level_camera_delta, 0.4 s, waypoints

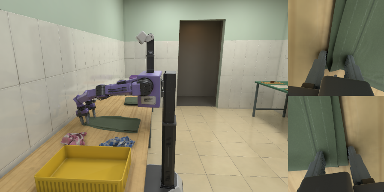R -491 598 1628, 14 99 -8, -99 15 8, 44. L -506 599 1482, 15 99 5, 99 -15 -7, 37. Base. Camera 616, 0 24 97, 100 1 0

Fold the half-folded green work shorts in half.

R504502500499500499487 L504503500500500499490 B500500500
